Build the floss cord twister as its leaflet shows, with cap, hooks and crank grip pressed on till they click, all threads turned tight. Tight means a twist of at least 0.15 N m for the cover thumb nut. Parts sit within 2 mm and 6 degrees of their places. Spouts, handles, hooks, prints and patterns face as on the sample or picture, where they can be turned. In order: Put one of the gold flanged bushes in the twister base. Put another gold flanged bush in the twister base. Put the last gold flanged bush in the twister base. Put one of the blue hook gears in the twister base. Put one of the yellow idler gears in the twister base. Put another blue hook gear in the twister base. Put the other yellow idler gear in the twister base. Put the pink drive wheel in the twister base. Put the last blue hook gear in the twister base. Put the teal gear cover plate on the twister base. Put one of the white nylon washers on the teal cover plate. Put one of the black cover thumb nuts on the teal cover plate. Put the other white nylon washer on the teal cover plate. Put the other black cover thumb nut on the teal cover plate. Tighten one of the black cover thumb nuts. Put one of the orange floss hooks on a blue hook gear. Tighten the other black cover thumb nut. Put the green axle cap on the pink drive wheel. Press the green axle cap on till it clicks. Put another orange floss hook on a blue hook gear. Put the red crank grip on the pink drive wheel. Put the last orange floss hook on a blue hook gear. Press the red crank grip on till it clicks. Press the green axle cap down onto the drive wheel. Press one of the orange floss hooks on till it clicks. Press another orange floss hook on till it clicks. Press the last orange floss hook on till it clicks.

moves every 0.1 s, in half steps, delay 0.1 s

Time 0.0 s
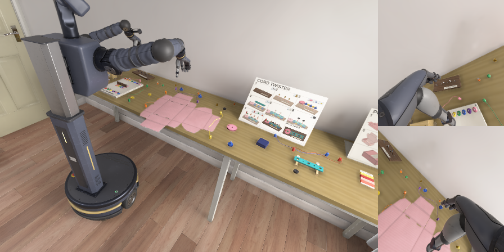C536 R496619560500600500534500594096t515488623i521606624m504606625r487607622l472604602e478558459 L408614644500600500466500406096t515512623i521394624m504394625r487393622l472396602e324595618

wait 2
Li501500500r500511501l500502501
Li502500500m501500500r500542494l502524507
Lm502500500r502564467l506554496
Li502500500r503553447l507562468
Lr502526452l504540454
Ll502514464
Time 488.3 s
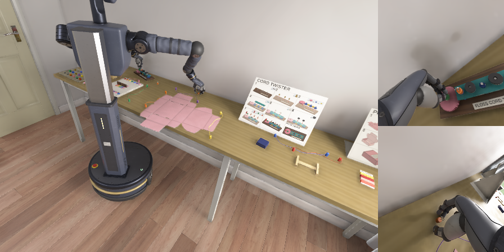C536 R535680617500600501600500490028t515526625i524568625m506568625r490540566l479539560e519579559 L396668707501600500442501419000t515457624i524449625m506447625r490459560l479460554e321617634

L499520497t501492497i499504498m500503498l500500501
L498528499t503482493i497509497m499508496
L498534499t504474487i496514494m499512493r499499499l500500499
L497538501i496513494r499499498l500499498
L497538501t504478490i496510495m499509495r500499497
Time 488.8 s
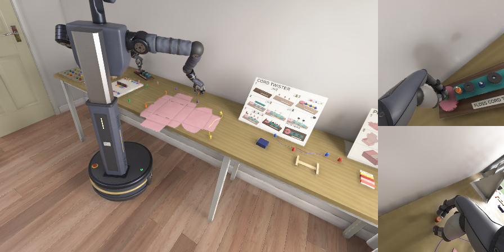C536 R535679616500600501600500490028t515526625i524568625m506568625r490540566l479539560e519579559 L395669706500600501442501419000t515455623i525454624m508449624r490458559l478459554e322618633

Lt503478490i495506497l500499498
L499538502t503477489i495508496m497510494r500499498
Lt504476488i496510495
L497540503m499511494l500500499
L497542503i498512494
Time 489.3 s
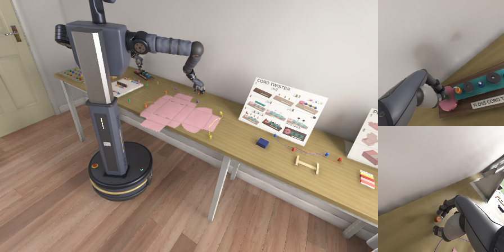C536 R535679616500600501600500490028t515526625i524568625m506568625r490540566l479539560e519580559 L396669706501600501442501419000t513455623i520451625m506449624r490457557l478458552e322618633

L497548503
L495552502r500500499
L493556502t506474488m497510495
L493558502
hold
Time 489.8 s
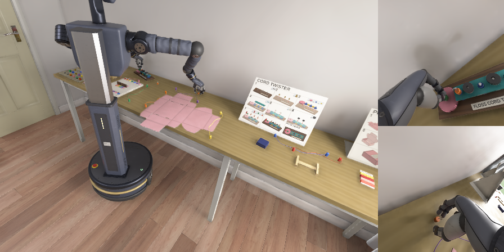C536 R535679616500600501600500490028t515526625i524568625m506568625r490540566l479539560e519579559 L396669706501600502441502419000t512456623i518451625m508449624r490457556l478458551e323618633

hold
L492540504m497510494
L492522504
L493504506m498511494
L493488506
L494484504
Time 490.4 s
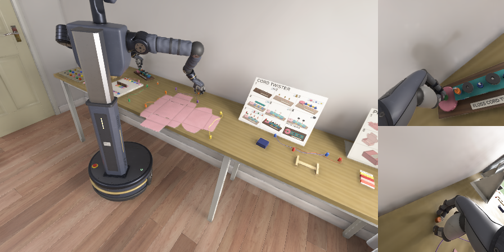C536 R535680617500600501600500490028t515526625i524568625m506568625r490540566l479539560e519579558 L396669706499600500442499419000t510455623i518451625m503448624r490457556l478458551e321617634

hold
L501496498
hold
Rt500505500i500496500m500496500
Rt500506500i500495500m500495500 Lt506487494i503507497m502505497r500501502l501500501
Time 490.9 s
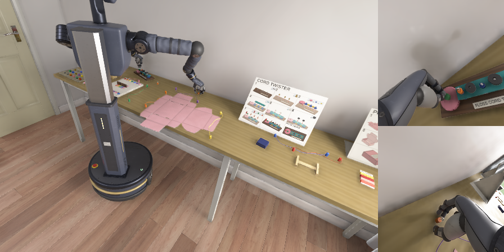C536 R535680617500600501600500490028t515526625i524568625m506568625r490540566l479539560e519579558 L396667706500600500442500419000t510455623i518451625m504448624r490457556l478458551e321617634

Rt500506500i500495500m500495500 Lt505507499i506492500m502491500r500502506l501501503
Rt500505500i500495500m500495500 Lt504521501i505481502m500483501l501503506
Rt500505500i500495500m500495500 Lt502523502i503482502m500482502l501502507
Rt500505500i500495500m500495500 Li502485501m500488502r500500502l500501505
Rt500505500i500494500m500495500 Lt500507501r500500502
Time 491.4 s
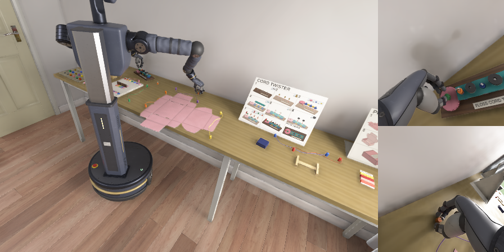C536 R535680617500600501600500490011t515534625i524560626m506560625r490540566l479539560e519579558 L396667706500600500442500419025t514473624i524434626m505431626r490459562l479461557e321617634

Rt500505500i500495500m500495500 Lt500502500i500497499r500500502l500500502
Rt500500499i500494500m500500499 Lm501500499r500500502
Rt500506498i499498499m500498499l500500499 Lr500500502
R500500500t500509497m500497498r500500497l500500498 Lt501499500i500501500m501501499r500500502
R500492500t501508498m500497499l501500497 L495500502
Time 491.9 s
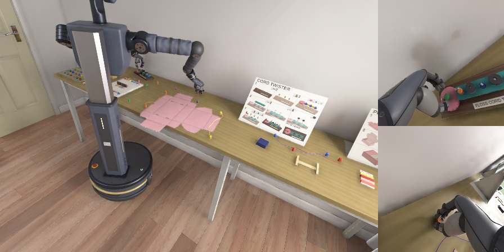C536 R535680617500600501600500490007t515535625i524556626m507558625r490540566l479539559e519579558 L396667706500600500442500419032t514477624i524430625m506429625r490459565l479461560e321617634

R497482501500498500500i499498499r500500497 L488500504500498500500
R485468507500492500500t501505499r500501498l500501498 L476498506500494500500
R466458517500484500500r500501498l500501498 L467496507500492500500
R434456535500478500500 L455494513500488500500
R407462551500474500500 L442494517500482500500e463496497
